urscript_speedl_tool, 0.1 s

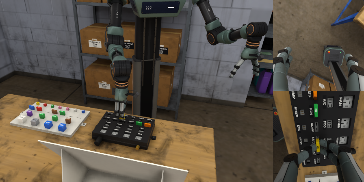R -62 607 863, -2 100 -5, -25 -5 -97, 4, tips 0 -12 145, 12 9 146, -12 9 147. L 578 475 1058, 0 100 0, -97 0 -24, 126, tips 0 75 145, 12 -74 147, -12 -74 147. Base. Camera 678, 1 48 87, 100 -1 0

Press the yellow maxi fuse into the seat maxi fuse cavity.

speedl(in_tool([-0.003, -0.002, 0.008, 0.00, 0.00, 0.00]), a=5) # right
rq_move(255) # right
set_thumb([0.000, 0.000, 0.000]) # right
set_index([0.000, 0.000, 0.000]) # right
set_middle([0.000, 0.000, 0.000]) # right
speedl(in_tool([0.000, 0.000, 0.000, 0.00, 0.00, 0.00]), a=5) # left
rq_move(0) # left
set_thumb([0.000, 0.000, 0.000]) # left
set_index([0.000, 0.000, 0.000]) # left
set_middle([0.000, 0.000, 0.000]) # left
set_base([0.000, 0.000, 0.00])
